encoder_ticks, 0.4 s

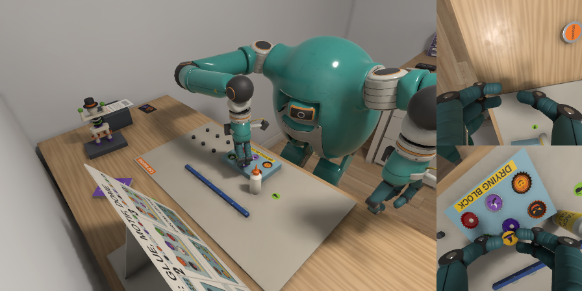R joints 111 39 -64 104 92 -99 30, 440 3 48, -1 0 -100, 51 86 0, 17, tips 0 -17 129, 12 17 130, -12 17 130. L joints 114 111 -75 119 -70 93 22, 395 389 117, 0 0 -100, 97 -24 0, 21, tips 0 20 129, 12 -19 131, -12 -19 130. Torso joints 382. Base. Camera 880 442 557, -51 -63 -59, -75 66 -5
3308,2494,1318,3230,3096,921,2387,17,0,-17,129,12,17,130,-12,17,130,3349,3309,1193,3406,1251,3105,2293,21,0,20,129,12,-19,131,-12,-19,130,382,0,0,2048

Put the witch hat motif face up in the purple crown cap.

3311,2478,1318,3231,3096,923,2396,15,0,-16,128,12,16,130,-12,16,130,3349,3309,1193,3406,1251,3105,2293,22,0,20,129,12,-18,130,-12,-18,130,382,0,0,2048
